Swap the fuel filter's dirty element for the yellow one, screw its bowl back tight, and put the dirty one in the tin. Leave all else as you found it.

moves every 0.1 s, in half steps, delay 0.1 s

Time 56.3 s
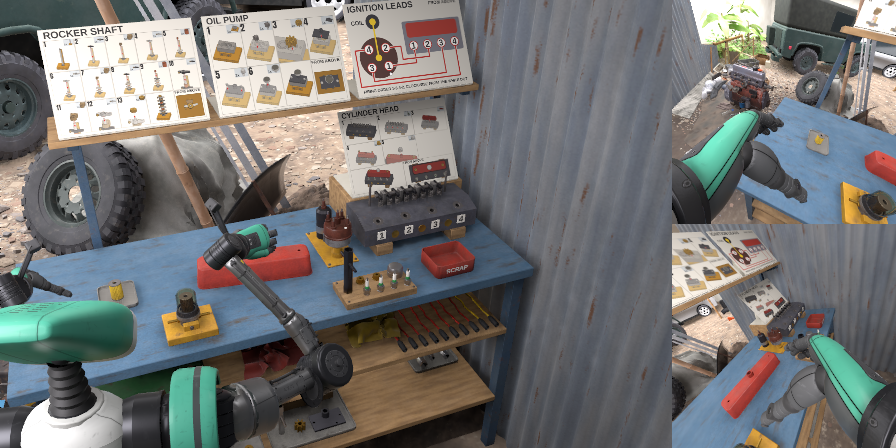C530 R443705581462557573587494549096t515488623i521606624m504606625r487607622l472604602e493739504 L332722555535568564586503449096t515512623i521394624m504394625r487393622l472396602e269725473

hold
B502499500
B507498500
B513496500
B519494500
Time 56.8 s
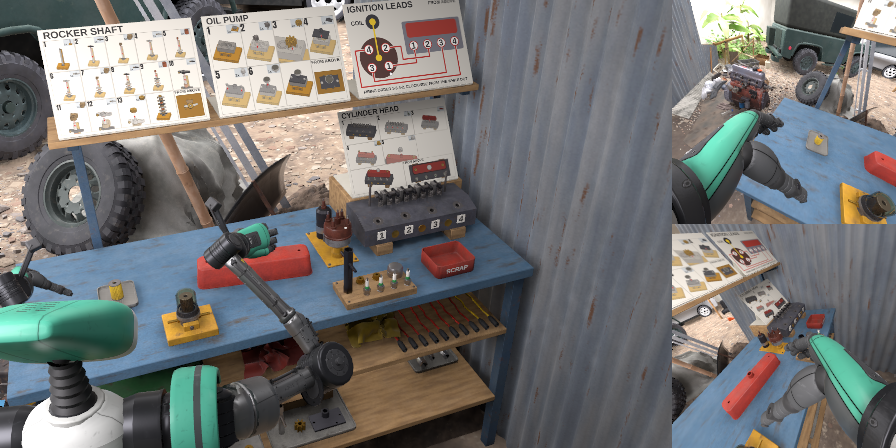C530 R444704582462557573587494549096t515488623i521606624m504606625r487607622l472604602e493739505 L332722556535568564586503449096t515512623i521394624m504394625r487393622l472396602e269724474

B525492500
B530490500
B534489500
B537488500
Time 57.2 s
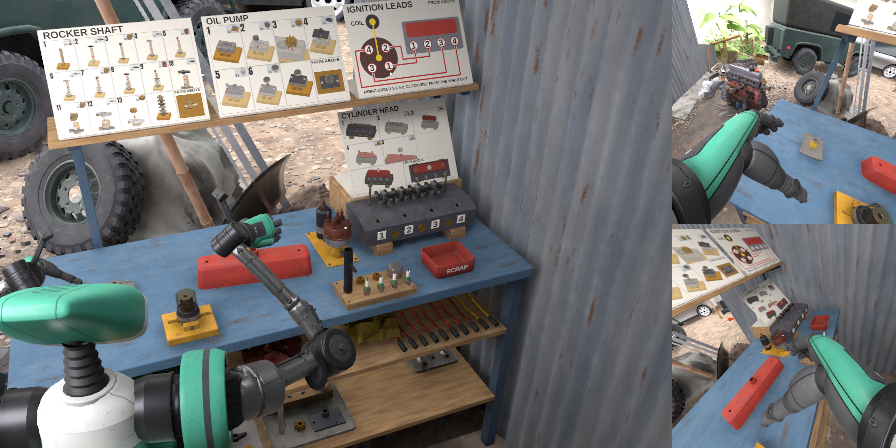C530 R446704595462557573587494549096t515488623i521606624m504606625r487607622l472604602e495739516 L334722569535568564586503449096t515512623i521394624m504394625r487393622l472396602e271725485

B538488500
B539488500
B538488500
B536488500
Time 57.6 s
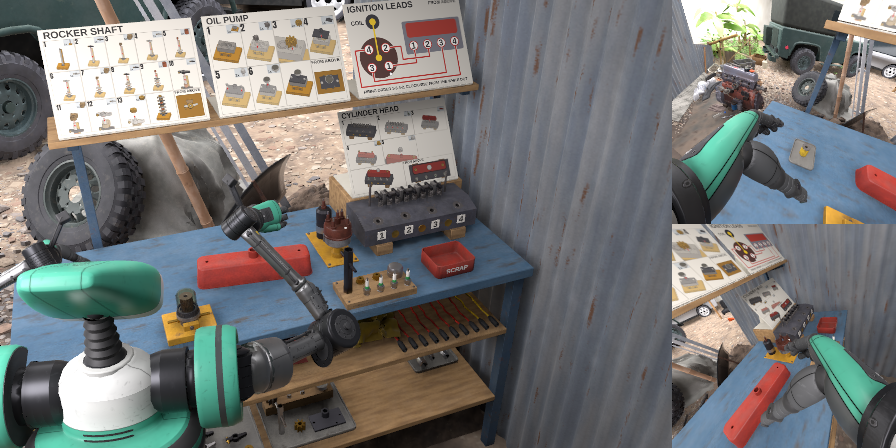C530 R448705612462557573587494549096t515488623i521606624m504606625r487607622l472604602e498739533 L337722587535568564586503449096t515512623i521394624m504394625r487393622l472396602e274725502

B533489500
B529491500
B523493500
B517494500
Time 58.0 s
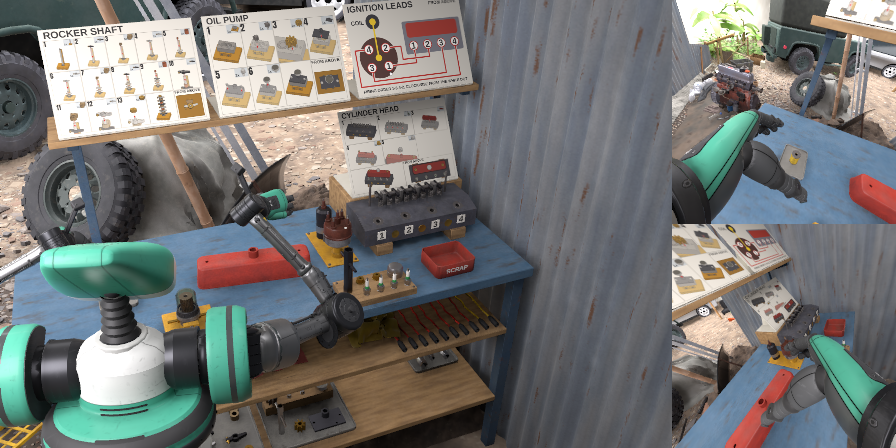C530 R451705627462557573587494549096t515488623i521606624m504606625r487607622l472604602e500739548 L339722601535569564586503449096t515512623i521394624m504394625r487393622l472396602e276725517

B511496500
hold
hold
hold
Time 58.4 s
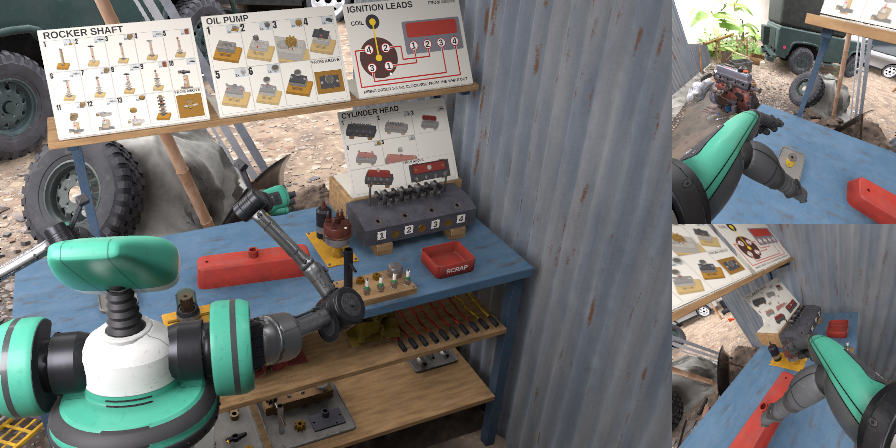C530 R452705631462557573587494549096t515488623i521606624m504606625r487607622l472604602e501739554 L340722605535569564586503449096t515512623i521394624m504394625r487393622l472396602e277725522

R499498497
hold
hold
hold
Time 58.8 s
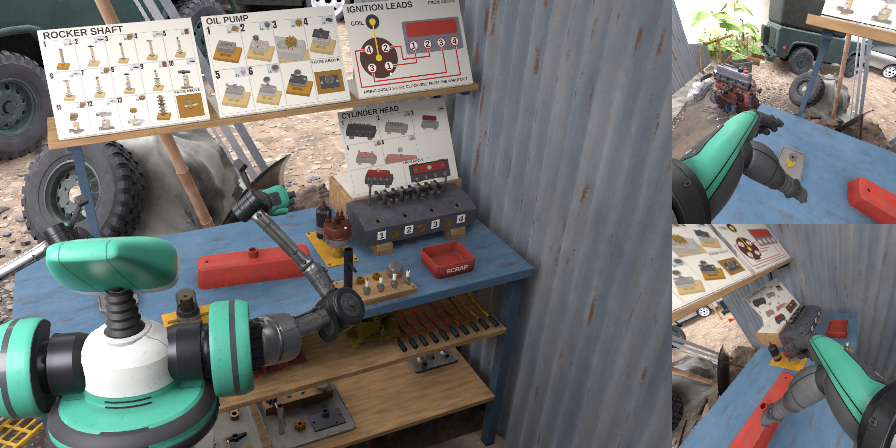C530 R451705630462557573587494549096t515488623i521606624m504606625r487607622l472604602e501739554 L340722605535569564586503449096t515512623i521394624m504394625r487393622l472396602e277725522

hold
R487510493496494494500t500502501i500498501m500497500r500497500l500498501 L489504490495498502500t500498501i500502501m500503500r500503500l500502501
R472522488491488488500t500508501i500492501m500492500r500492500l500494503 L476512483487496506500t500492501i500508501m500508500r500509500l500506503
R459534483487484483500t500511501i500489501m500488500r500488500l500492504 L463518474478492507500t500489501i500511501m500512500r500512500l500508504
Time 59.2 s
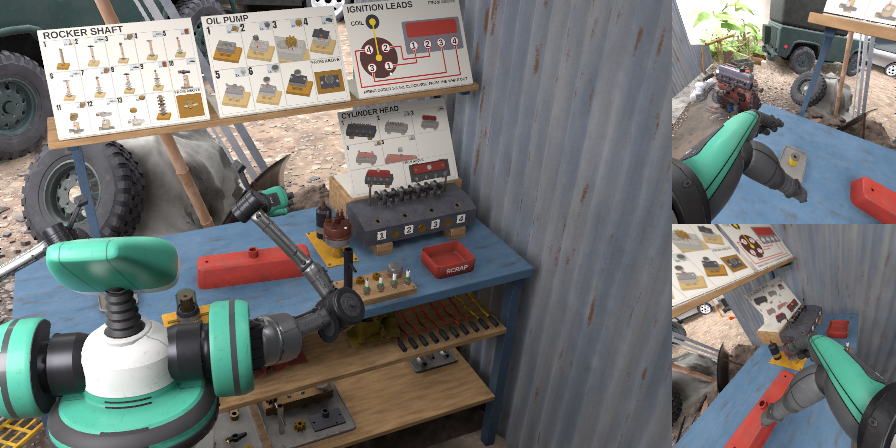C530 R450706629462560571585493552096t515489623i521604625m504605625r487605622l472603603e501739554 L338723603534571562586503450096t515511623i521396625m504395625r487395622l472397603e277724522

R451542478484480479500t500507500i500489500m500488500r500489500 L454522469473490510500t500493500i500506500m500511500r500510500
R443546475482476479500t500505500i500496500m500495500r500495500l500495502 L453522466473490511500t500495500i500504500m500505500r500505500l500504502
R443548475483476477500r500497500l500496502 L455522467474492512500t500495501i500503500r500502500l500503501
R443550475483476477500t500511501i500496501m500498500 L463518474480492510500t500484501i500509501m500503500r500501500
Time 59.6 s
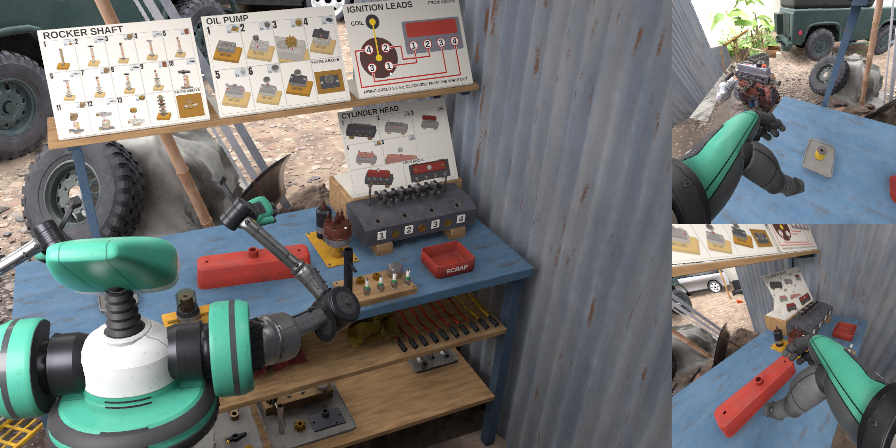C530 R438716624462573557574487566079t515499624i521593625m504593625r488593622l472595607e499740556 L328728596524583550589501455080t515501624i521405625m504407625r488406622l472404607e275723518

R443550475481476476500t500503500i500498500m500498500 L474512484485494505500t500497500i500501500m500501500
R440548477481474476500t500508500i500497500e476500519 L487506493t500491500i500503500m500503500
R440548477480474478500t500497500i500501500e476496519 L497502497497500501500t500507499i500497499m500499500l501502501
R443550475482476479500t500497500i500501500e479486518 L501500498
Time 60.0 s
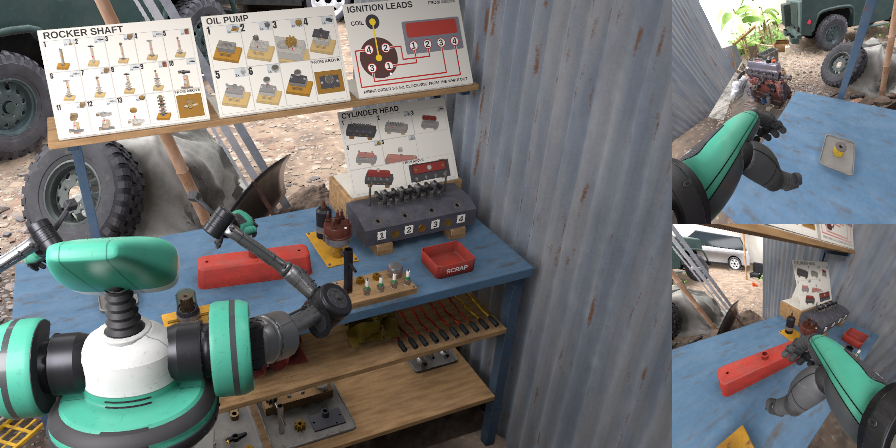C530 R426728619468586540558485580070t515506625i521590626m504591625r488592622l472593608e494741559 L323731593520588543591500458068t515492625i521410626m504409625r488407622l472406607e274723516

R441550475483476477500e482474519 Li500498500
R440548477483476477500e482466521 Ll500499500
R440548477481474476500e475466523
R439548476481474476500e472466524 Lt500501500
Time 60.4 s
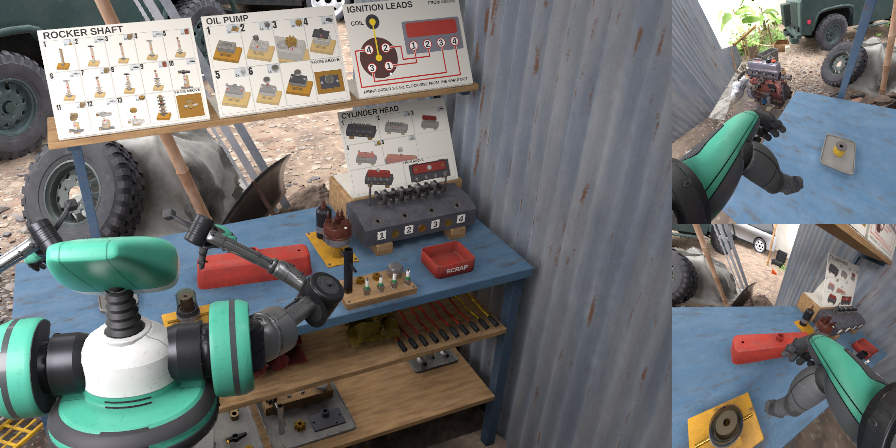C530 R413739613478595522541488591074t515502625i521591626m504591625r488592622l472593608e489737564 L323731593519588542591500458075t515498624i521408625m504408625r488407622l473407608e274723516

R439546474482476479500e466464524 Ll500499500
R443540475482478479500e461462524
R446534479484478479500e460460522
R455526482486482485500e464464517
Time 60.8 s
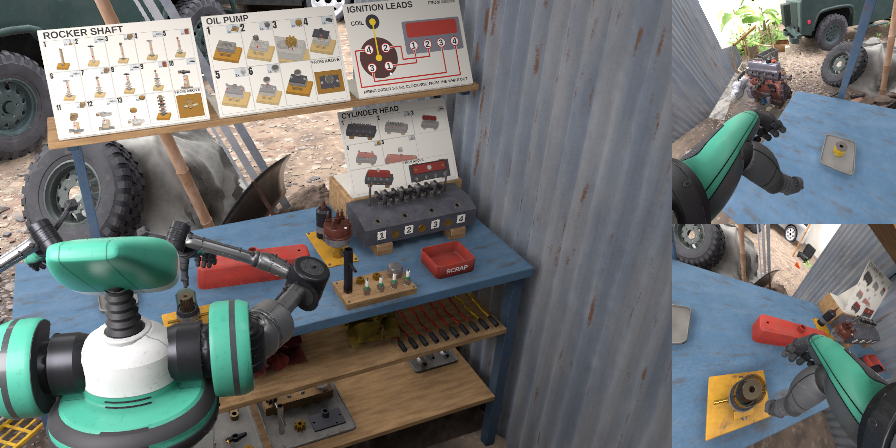C530 R401749607493600506522496597074t515502625i521591626m504591625r488592622l472593608e482729569 L323731593519588542591500458076t515499624i521408626m504408625r488407622l473407608e274723516

R469516487491488488500e477470511
R486508493496492494500e488482504
hold
hold
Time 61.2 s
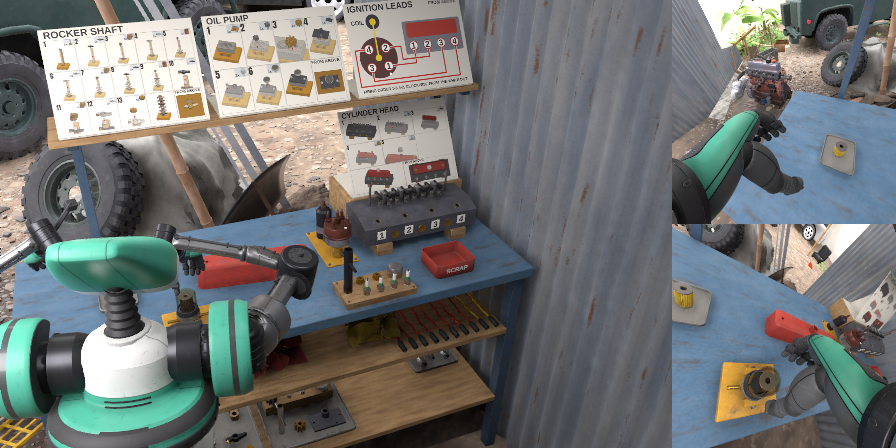C530 R396753605501600500514500599074t515502625i521591626m504591625r488592622l472593608e476722572 L323731593520588543591500458076t515499624i521408626m504408625r488407622l473407608e274723516

hold
hold
R498506499500508500500t500502500i500499500m500497500r500497500l501497501
R500514500500514500500t500503500i500497500m500496500r500496500e490492503
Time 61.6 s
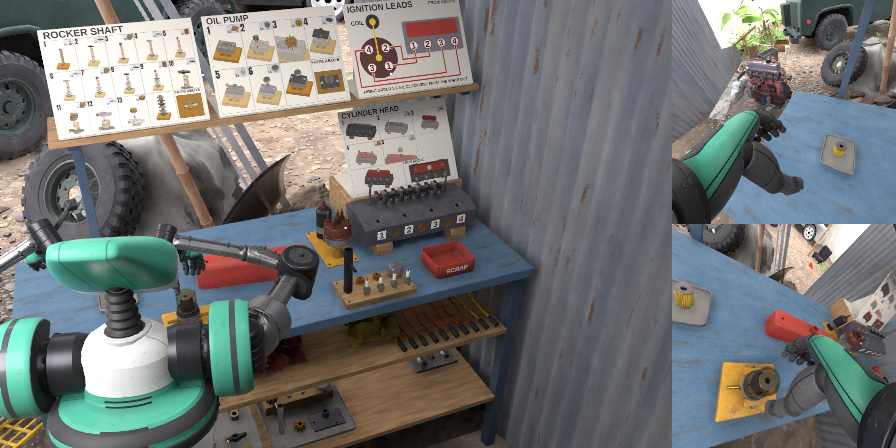C530 R396753605500600500514500599074t515502625i521591626m504591625r488592622l472593608e476722572 L323731593520588542591500458076t515499624i521408626m504408625r488407622l473407608e274723516

R499520502500520500500t500503500m500497500e488482504
R499522502500524500500t500504500i500499500m500499500e485480505
R499526502500526500500t500514500i500494500m500496500e483478505
R499526502500526500500t500501500i500501500m500499500e482478504
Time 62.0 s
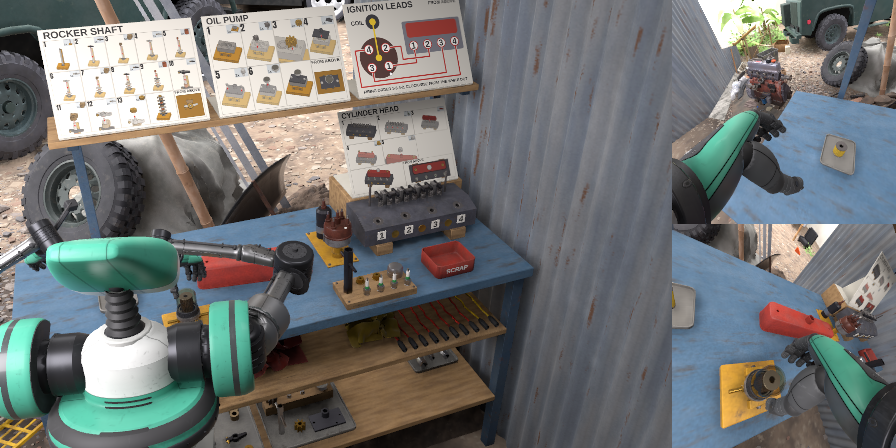C530 R396758605500600500530500595067t515506625i521589626m504588625r488588622l473590609e473720573 L323731593519588543591500458076t515499624i521408626m504408625r488407622l473407608e274723516

R499526502500526500500t500497500i500500499m500501500e477484505
R500526500500526500500i500502500m500502500e477484505
R501526503500526500500e475482504
R501526503500526500500e473480503
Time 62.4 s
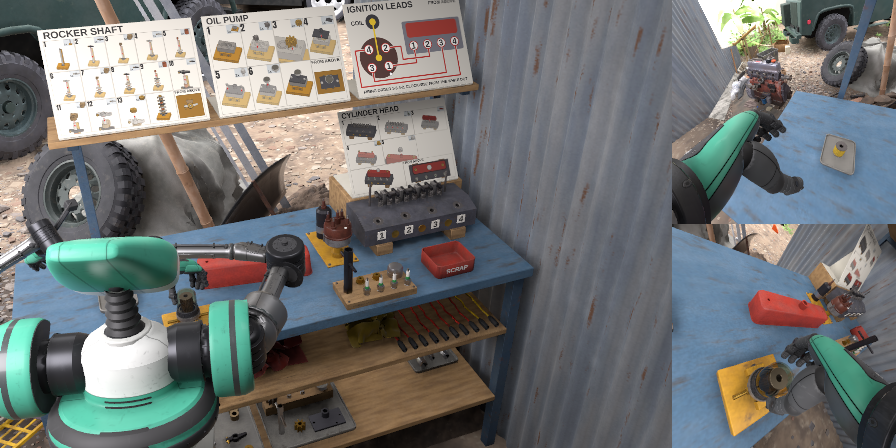C530 R396763606500600500549500587067t515506625i521588625m504588625r488588622l473590609e469716574 L323731593519588542591500458076t515499624i521408626m504408625r488407622l473407608e274723516

R499526502500526500500e473484503
R500522500500526500500e471482503
R502512501500544500500e457470502
R501502503500562500500e443458499
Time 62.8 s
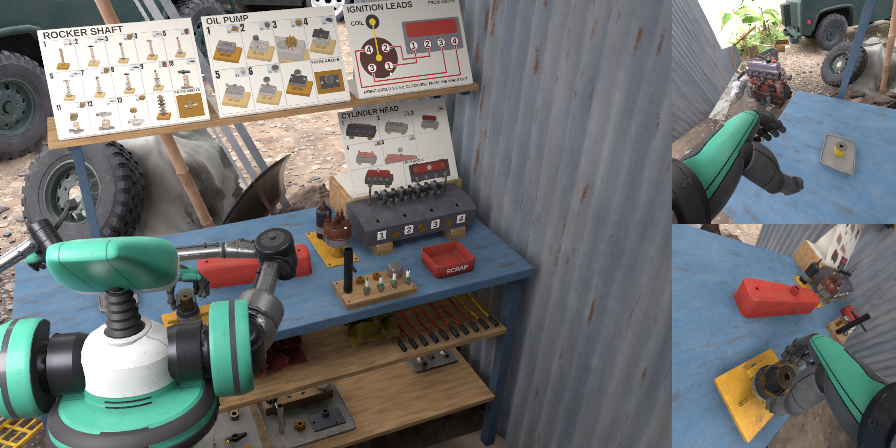C530 R396769606500600500567500575067t515506625i521588626m504588625r488588622l473590609e463712575 L323731593519588543591500458076t515499624i521408626m504408625r488407622l473407608e274723516

R501498503499572497500e436458496
R502498501499574497500e437460492
R503500499500572500500e446466491
R504498501500572500500e454478492
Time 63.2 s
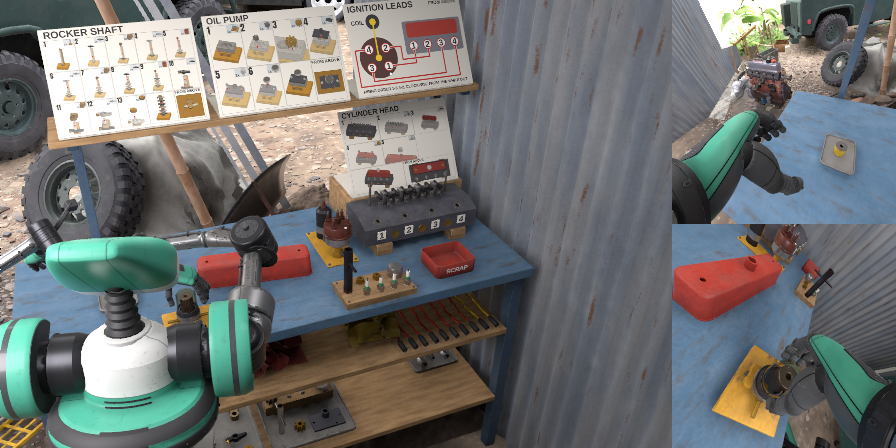C530 R396769607500600500593500536067t515506625i521588626m504588625r488588622l473590609e451703574 L323731593519588542591500458076t515499624i521408626m504408625r488407622l473407608e274723516

R504498499500572500500e458490493 Le499498497
R503500499500572500500e465500498
R503502499498562499500e459478485
R503500499498550499500e443448469
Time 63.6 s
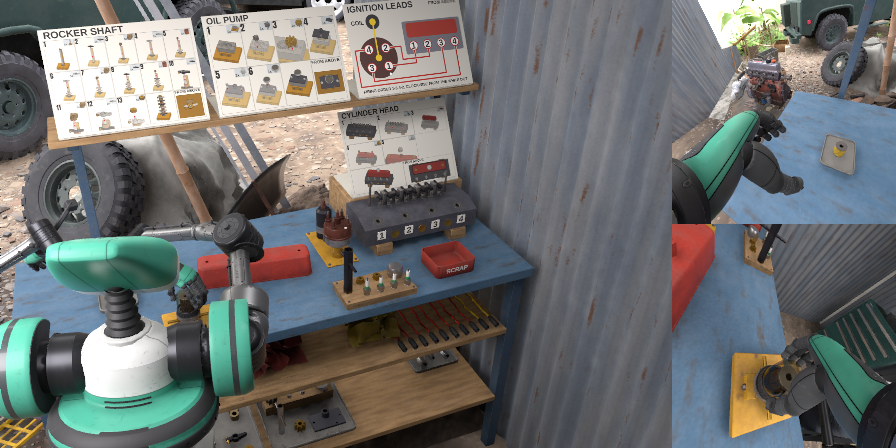C530 R397769607500600501598500481067t515506625i521588626m504588625r488588622l473590609e442700572 L323731593519588543591500458076t515499624i521408626m504408625r488407622l473407608e274723516

R502496501500532500500e458460474
hold
hold
hold
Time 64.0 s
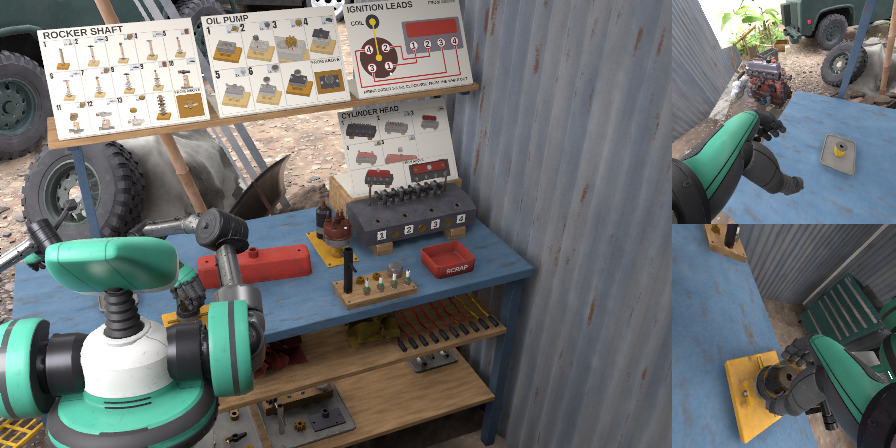C530 R397769607500600500590500457067t515506625i521588626m504588625r488588622l473590609e434693568 L323731593520588543591500458076t515499624i521408626m504408625r488407622l473407608e274723516

R501500498
hold
hold
hold
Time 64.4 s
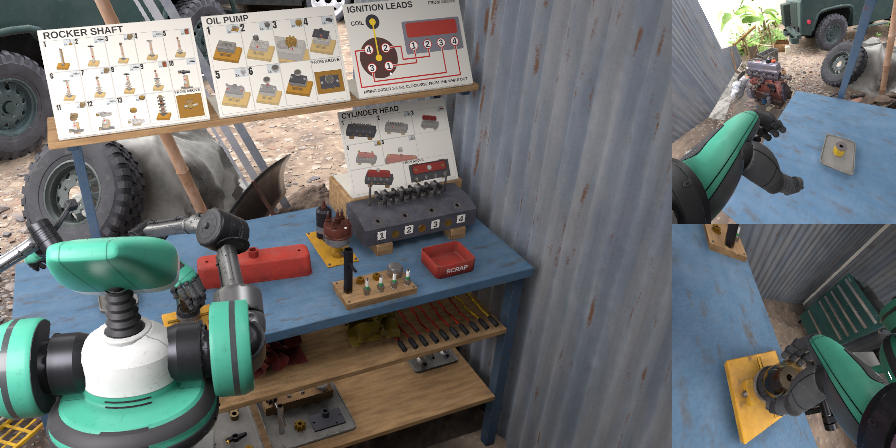C530 R397769607500600500591500457067t515506625i521588626m504588625r488588622l473590609e434693568 L323731593520588543591500458076t515499624i521408626m504408625r488407622l473407608e274723516

R501498498500498500500t500504500i500497500m500495500r500495500l500495500
R499498497500496500500
R497500497i500497500m500495500r500495500l499496500
R498500495500496500500t500503500i500497500m500495500r500495500l499495500
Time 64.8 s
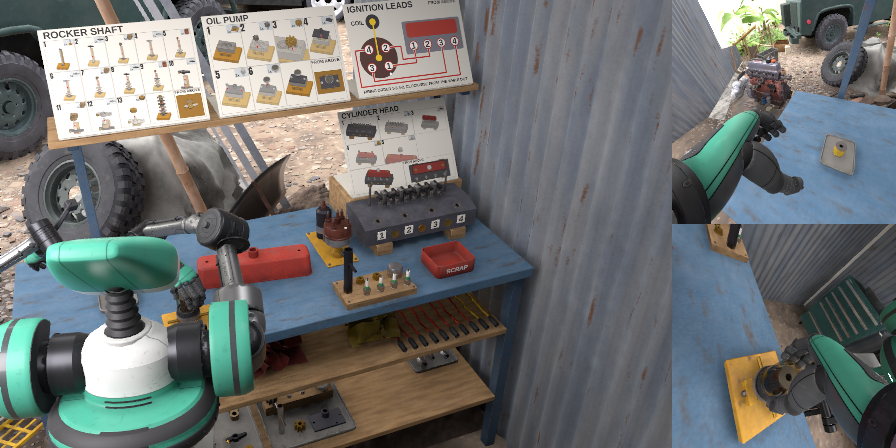C530 R397769606500600500591500459061t515509625i521586626m504584625r488584622l473585609e434693568 L323731593520588542591500458076t515499624i521408626m504408625r488407622l473407608e274723516

R499500497500496500500t500504500i500497500m500495500r500495500l500495500
R500498500500496500500i500496500m500495500r500495500l500495500
R500500500500496500500t500504500i500496500m500495500r500495500l500495500
R501500498500496500500t500499500i500496500m500495500r500495500l500495500
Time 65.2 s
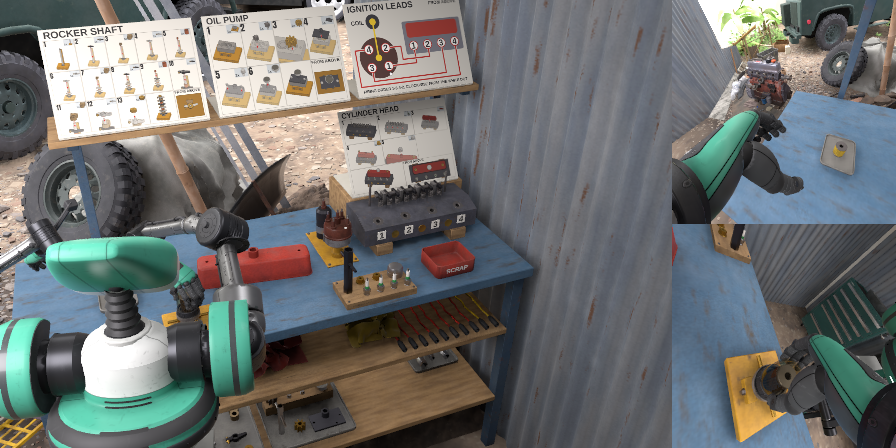C530 R397769606500600500592500462054t515511625i521582626m504578625r488578622l472580609e434693568 L323731593520588543591500458076t515499624i521408626m504408625r488407622l473407608e274723516

R501500498500496500500i500495500m500500499r500495500l500495500
R500500500500496500500i500495500r500495500l500495500
R500498500500494500500i500494500m500501500r500495500l500495500
R500498500500492500500t500507499i500496499m500498500r500499500l500499500
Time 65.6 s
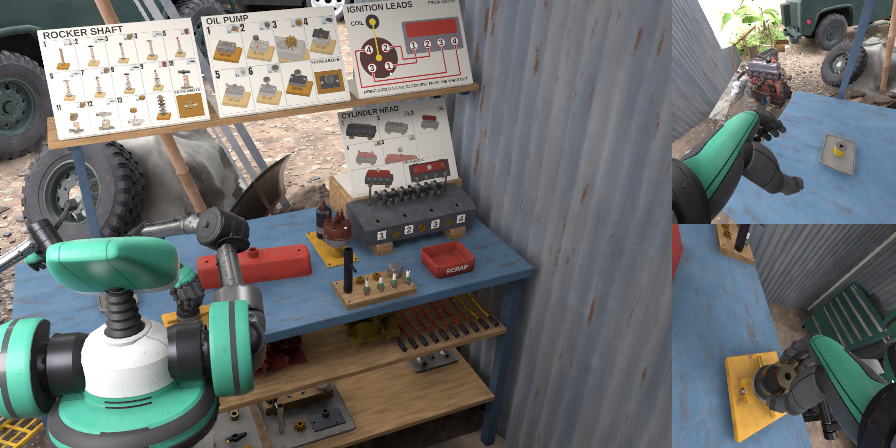C530 R397769606500600500593500464053t516510625i521577626m504578625r488573622l472574609e434692568 L323731593520588543591500458076t515499624i521408626m504408625r488407622l473407608e274723516

R500498500500486500500t501522497i500489498m500494499l500501500
R498500499500480500500t502535492i500482496m500491498l500502500
R500498500500472500500t502539490i500479495m500490498
R499498502502464501500t500539489i500475494m501487497r500499500
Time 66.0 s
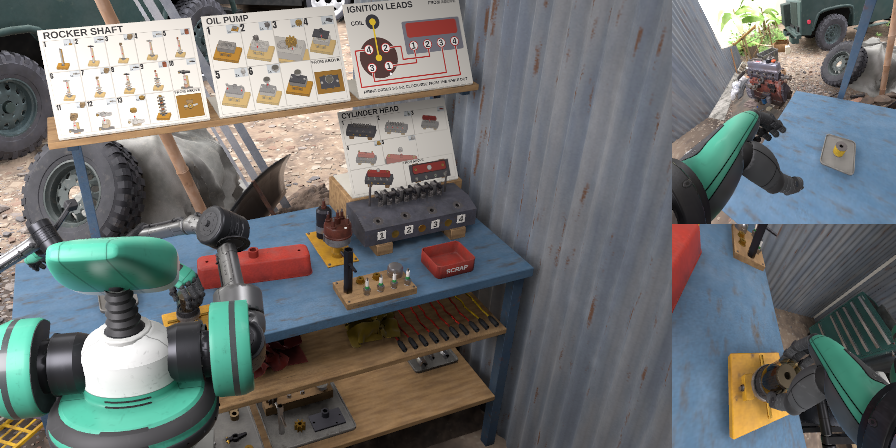C530 R396769606500600500597500474048t517513624i521577626m504576625r488572622l472573609e434691568 L323731593520588543591500458076t515499624i521408626m504408625r488407622l473407608e274723516

R499498502502452501500m501487497r500497500l500498500e522488499
R499498502499436502500t497537489e538494505
R499498502499418502500t496537489e558500510
R497498501500404500500e571500509
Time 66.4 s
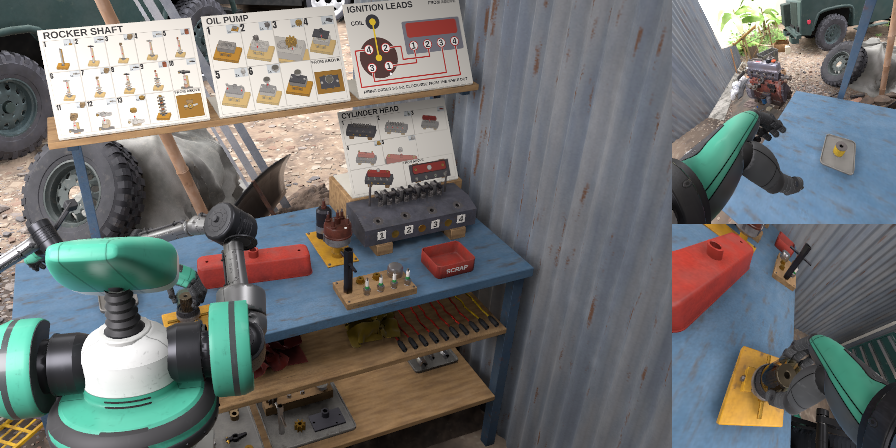C530 R396769606500600499599500517047t519515624i522577626m503576625r488569622l472572609e439689567 L323731593520588543591500458076t515499624i521408626m504408625r488407622l473407608e274723516

R496498501502398501500e578504507
R496498499501398503500
R499498497499398502500m501486496r500494498
R497498497499398502500e589490483
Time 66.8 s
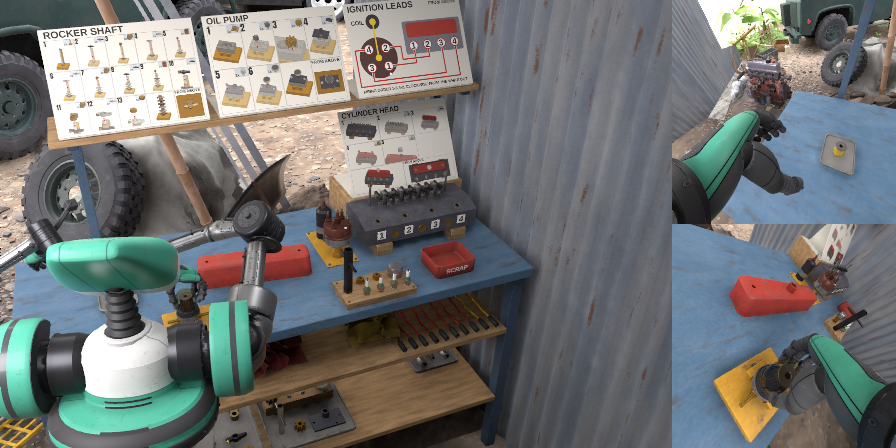C530 R396769606500600500567500574047t514515624i522576626m503577625r488569622l472571609e455689569 L323731593520588542591500458076t515499624i521408626m504408625r488407622l473407608e274723516

R497498497499400502500
R499498496499400502500t503538489r501497499e594506476
R499498496499398502500
R499498496500400500500
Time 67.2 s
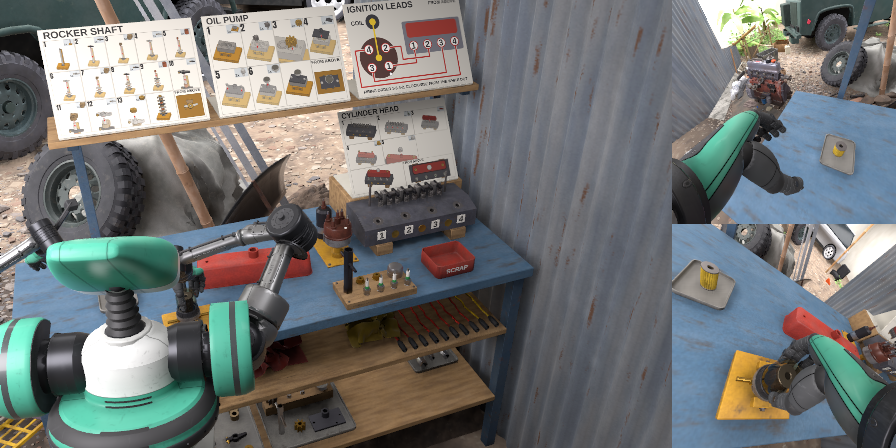C530 R395769606500600500497500600047t514514624i522576626m503577625r487568621l472571609e474689564 L324731593520588542591500458076t515499624i521408626m504408625r488407622l473407608e274723516

R499498496500408500500
R501498496497418501500e544522484
R501498496497422501500
R501498496500426500500e531556503
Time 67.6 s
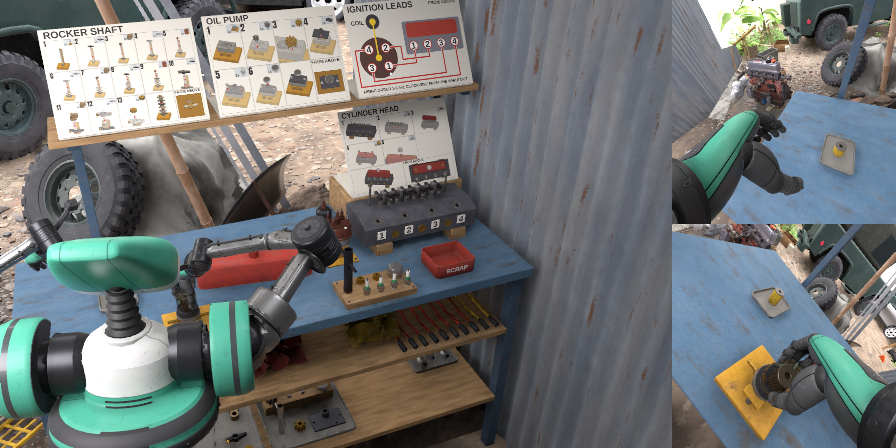C530 R395769605500600500428500569047t515514624i522576626m503577625r488568621l472571609e488695560 L324731593520588542591500458076t515499624i521408626m504408625r488407622l473407608e274723516

R501498496500428500500e527582514
R503498497498424499500
R503500497498418499500
R503500497500412500500
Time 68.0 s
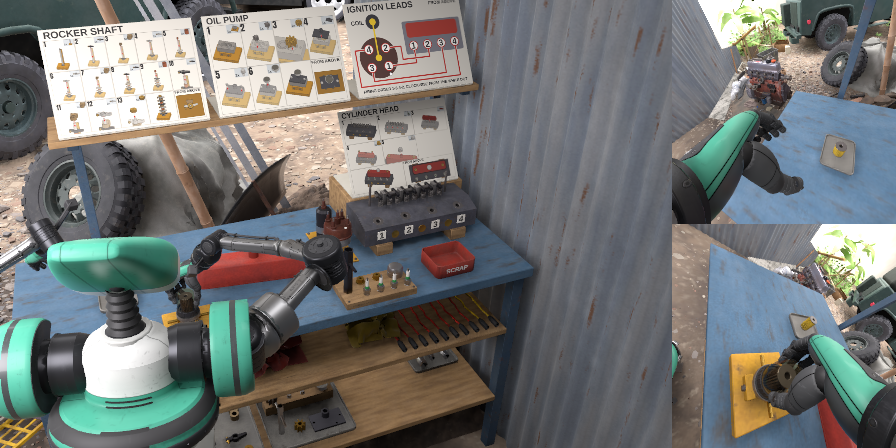C530 R396769605500600500402500520047t515514625i523576626m503577625r488568621l472571609e493709562 L324731593519588543591500458076t515499624i521408626m504408625r488407622l473407608e274723516

R505500498500406500500
R505500498498400499500
R504500499498396499500t504539488i497476493m502486496e418516539
R504500499500396500500
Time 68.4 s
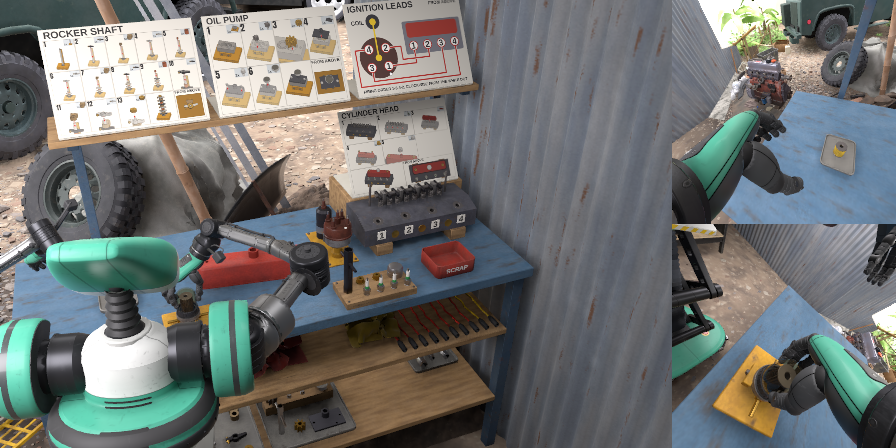C530 R396768605500600500409500459047t515514624i522576626m503577625r488568621l472571609e484718569 L323731593519588543591500458076t515499624i521408626m504408625r488407622l473407608e274723516

R504500499501398498500
R504500499501398498500e405500521
R504500499500398500500
R504500501500404500500
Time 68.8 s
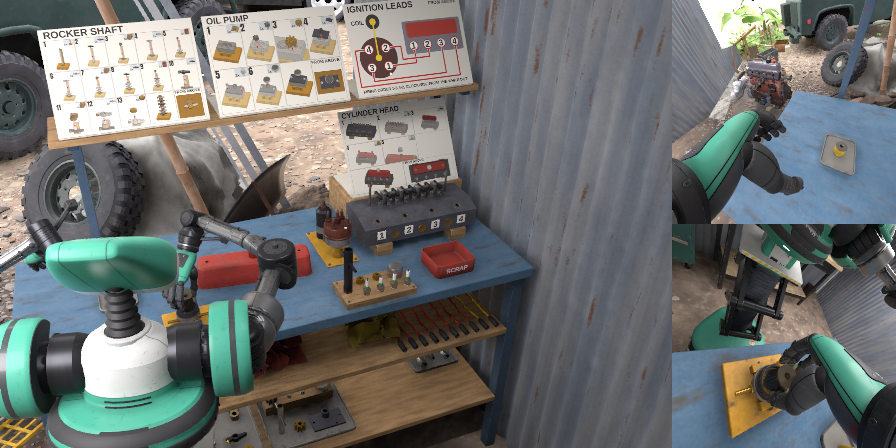C530 R396768605499600500473500404047t516514624i520576625m504576625r488567621l472571609e464719575 L323731593519588542591500458076t515499624i521408626m504408625r488407622l473407608e274723516

R502500501501422498500e435484502
R503500499501446498500e458474500
R503500499501472498500
Rt501539488r500499500
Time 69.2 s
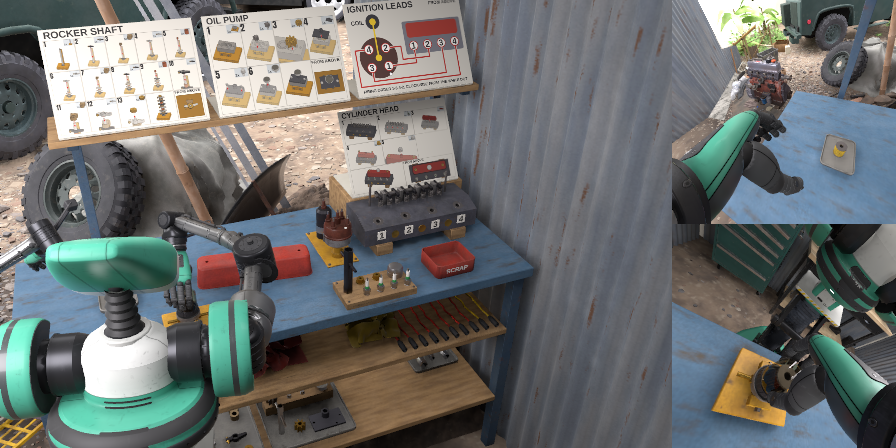C530 R397768605499600500521500402047t517514624i520576625m504576625r488567621l472571609e450716576 L323731593520588542591500458076t515499624i521408626m504408625r488407622l473407608e274723516

hold
hold
R502500501500504500500t500527495i500484497m501491498r500499500
Rt500506500i500496500m500498500r501500500
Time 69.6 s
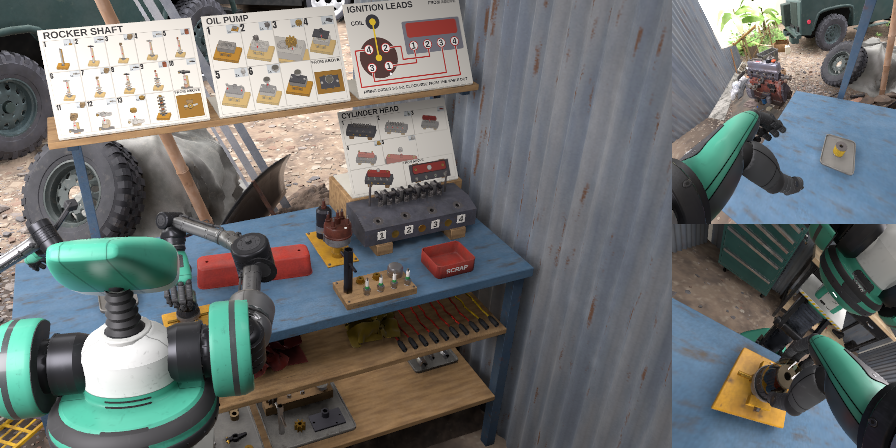C530 R397768605500600500525500403047t516514624i520576625m504576625r488567621l472571609e449716576 L323731593520588543591500458076t515499624i521408626m504408625r488407622l473407608e274723516

R502500501500506500500t500499500i500501500m500501500r500501500l500501500
R503500503500514500500t501499500i499501500m500501500r500502500l500502500
R501500503500538500500t501499500i499502500m500502500r500502500l500503500
R502500501501566498500t501498500i499502500m500502500r500502500l500503500e547498498
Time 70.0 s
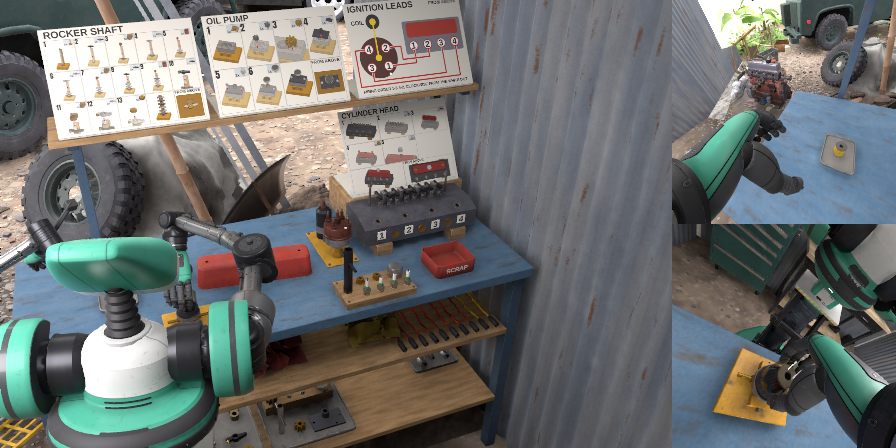C530 R397768605500600500516500401052t516511624i521578626m504578625r488569621l472573609e450716576 L323731593520588543591500458076t515499624i521408626m504408625r488407622l473407608e274723516

R501500498503590499500t500494500i500506500m500506500r500507500l500509500
R501498498502604501500t499495500i500508500m500509500r500516500l501511500e595498489
R499498497501608503500t499497500i501507500r500516500
R499498497501608503500t499500500i501502500m500502500r500509500e601488473
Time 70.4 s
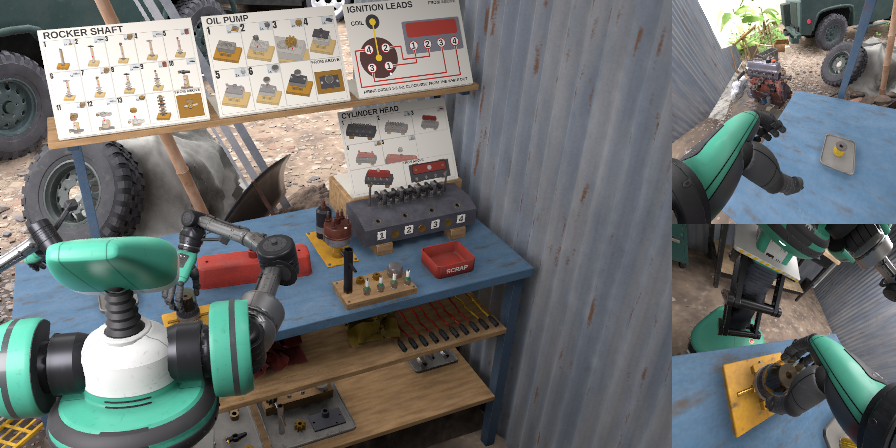C530 R397769605501600501450501413064t516507625i520585626m504586626r488581622l473583609e464716575 L323731593520588542591500458076t515499624i521408626m504408625r488407622l473407608e274723516

R499498497499608502500t499501500l500502500
R497496497499608502500t499502500m500498500l500502500e587476459
R497496497501606503500l499502500
R497496497501600503500e555454460
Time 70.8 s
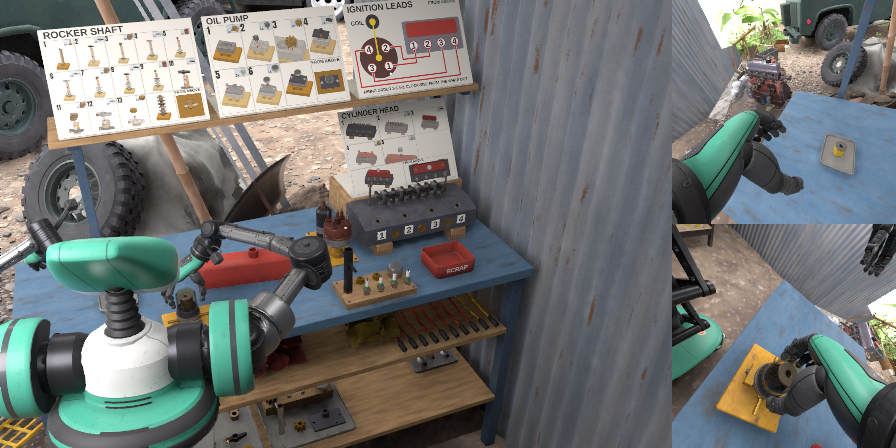C530 R396769605501600500406501466064t515507625i521586626m504586626r488586622l473586609e484713568 L324731593520588542591500458076t515499624i521408626m504408625r488407622l473407608e274723516

R497496497501590503500l500501500e529440466
R496496499501578503500
R496498499501572503500e490432480
R496498499502570501500e482436485
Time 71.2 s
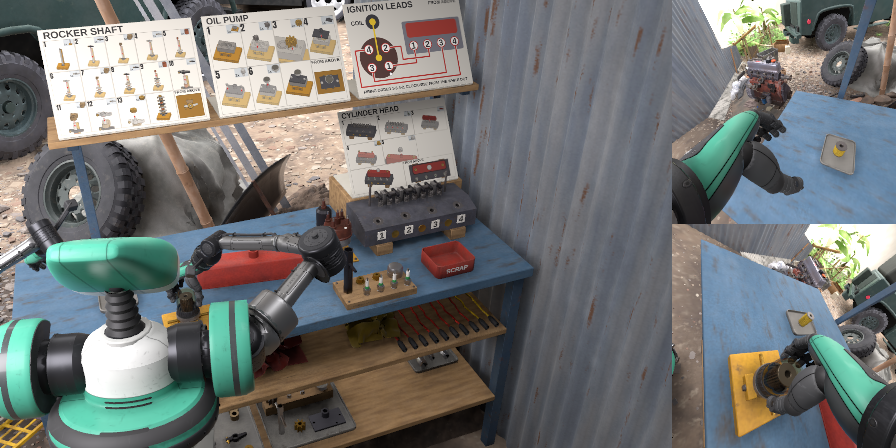C530 R396769605500600500406501533063t515508625i521586626m504586626r488586622l473588609e491702561 L323731593520588542591500458076t515499624i521408626m504408625r488407622l473407608e274723516

R496498499500570500500e484468496
R496498499500570500500e488506510
R497498501501580498500e481524523
R499498504501596498500
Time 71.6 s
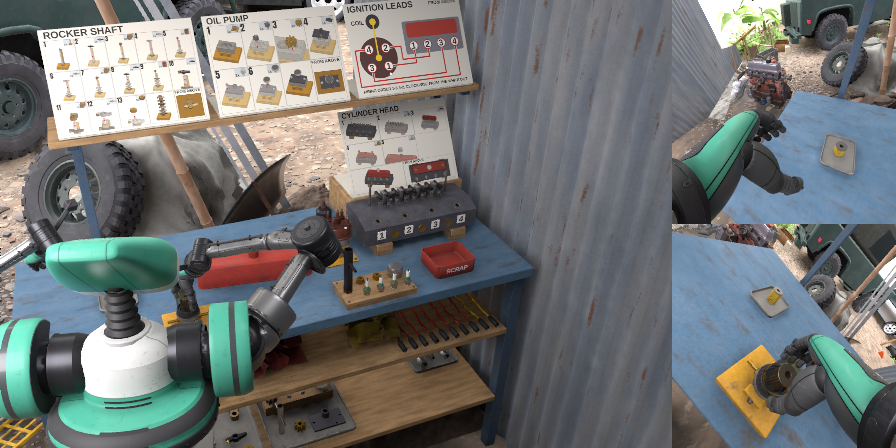C530 R396769605500600499441501581063t515508625i521586626m504586626r488586622l473588609e488695560 L323731593520588542591500458076t515499624i521408626m504408625r488407622l473407608e274723516

R498498506502606501500
R497498503502608501500
R497498501501608498500e398486529
R500502500499608497500
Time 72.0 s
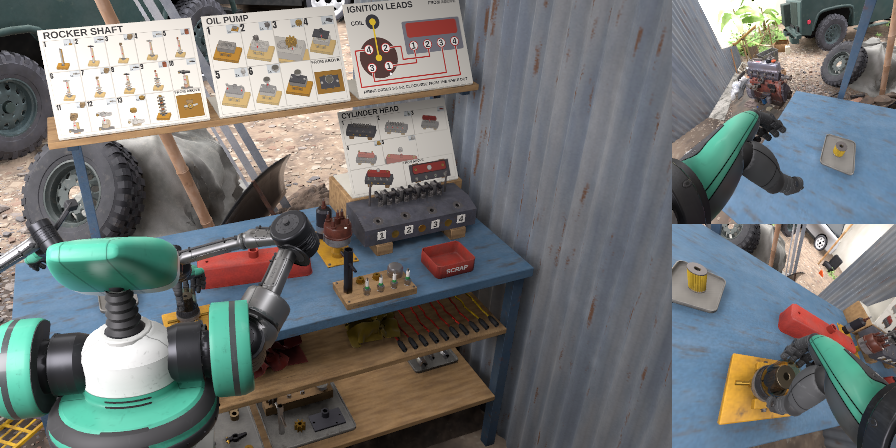C530 R396768606499600500505500600063t515508625i521586626m504586626r488586622l473588609e476695566 L323731593519588543591500458076t515499624i521408626m504408625r488407622l473407608e274723516

R500502500499608497500e400496517
R503502499499608497500e405500511
R503500499499608497500
R503502499496608499500
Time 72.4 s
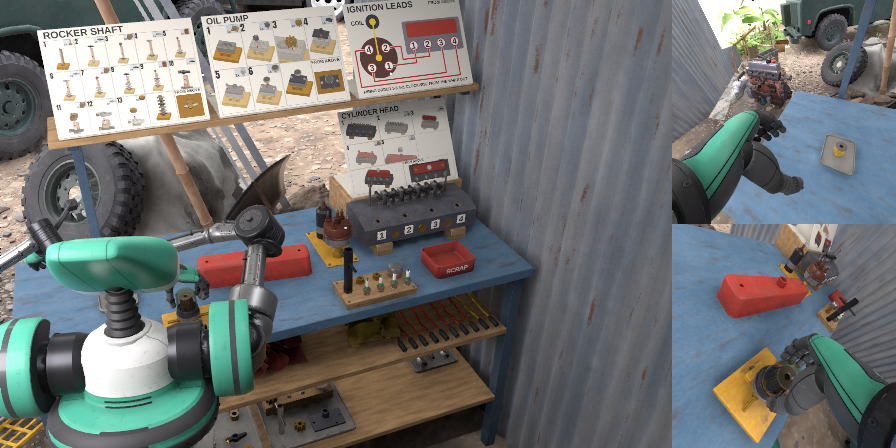C530 R396768606500600501582500557063t515508625i521586626m504586626r488586622l473588609e455694571 L323731593519588542591500458076t515499624i521408626m504408625r488407622l473407608e274723516

R503500499498608499500e445536510
R503502497498606499500e449516501 Le499498497
R502502494498590499500e446488489
R501500496498568499500e439452470
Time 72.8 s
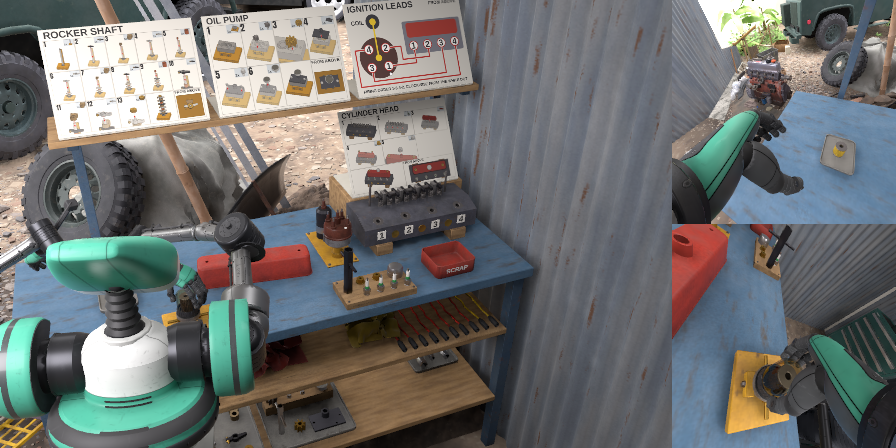C530 R396769606500600500598500481063t515508625i521586626m504586626r488586622l473588609e442700572 L323731593519588542591500458076t515499624i521408626m504408625r488407622l473407608e274723516

R500496500500540500500e448452468
hold
hold
hold
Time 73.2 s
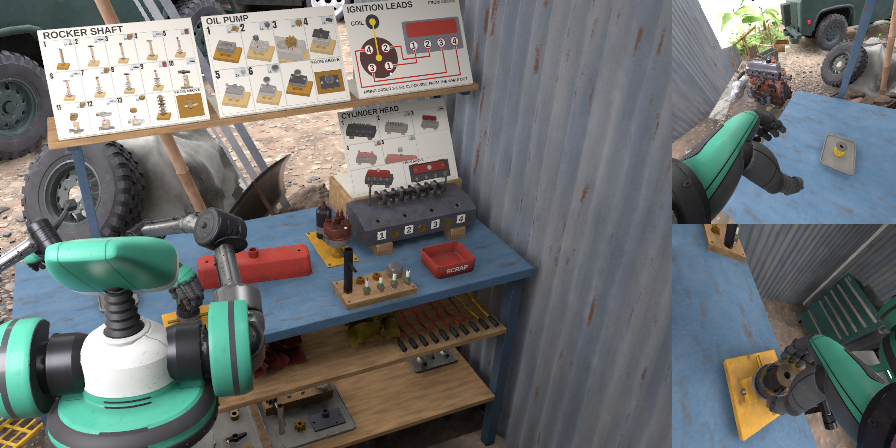C530 R396768606500600500590500457063t515508625i521586626m504586626r488586622l473588609e433692568 L323731593520588543591500458076t515499624i521408626m504408625r488407622l473407608e274723516

hold
R501500498500500500500
Rt500503500i500497500m500496500r500496500l500496500
R500498500500498500500t500505500i500496500m500495500r500495500l500495500
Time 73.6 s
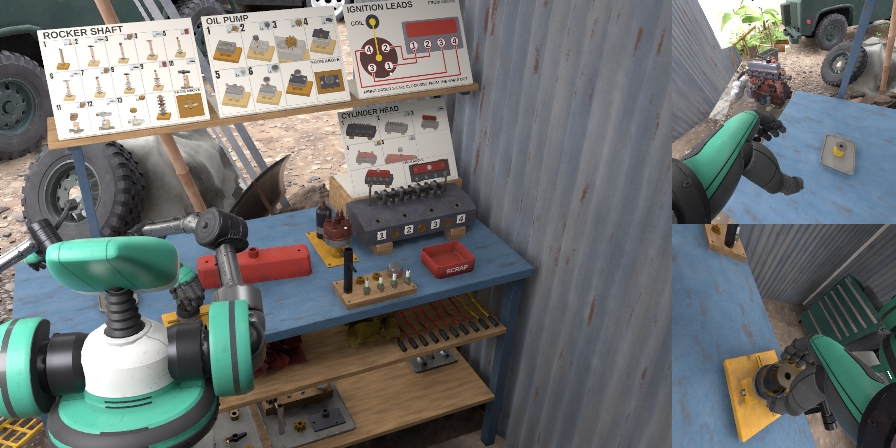C530 R396769606500600500590500457063t515508625i521586626m504586626r488586622l473588609e433692568 L323731593520588543591500458076t515499624i521408626m504408625r488407622l473407608e274723516

R500498500500496500500m500495500r500495500l500495500e503504503
R500500500500494500500t500504500i500496500m500495500r500495500l500496500e507506505
Rt500504500i500496500m500495500r500495500l500495500e509508505
R500498500500496500500t500499500i500495500m500494500r500495500
